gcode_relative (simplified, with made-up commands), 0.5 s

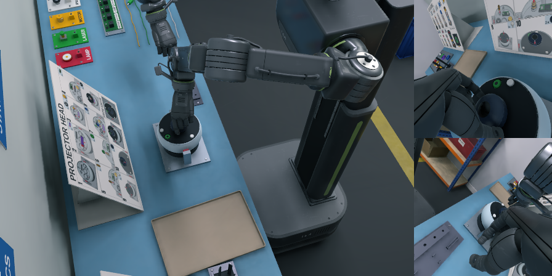R 429 -221 168, 0 0 -100, -18 98 0, 9, tips 12 24 104, 12 55 106, 5 37 62, -8 34 55, -18 33 50. L 462 8 110, -1 0 -100, -36 -93 0, 33, tips 14 -8 105, 13 -69 105, 5 -37 62, -8 -33 55, -18 -33 50. Base. Camera 598 774 1202, -15 -53 -83, -96 28 0

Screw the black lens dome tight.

T1 G91 G1 X-0.1 Y0.2 Z0.1 A0.0 B0.0 C0.0 S9.1
T2 G91 G1 X0.4 Y-0.8 Z0.1 A-0.4 B-0.1 C-59.6 S14.8
T2 M100 (thumb) 0.0 -15.3 -1.8
T2 M100 (index) 0.5 15.3 -1.7
T2 M100 (middle) 0.0 0.0 -4.7
T2 M100 (ring) 0.0 0.0 -3.3
T2 M100 (little) 0.4 -0.7 -3.2
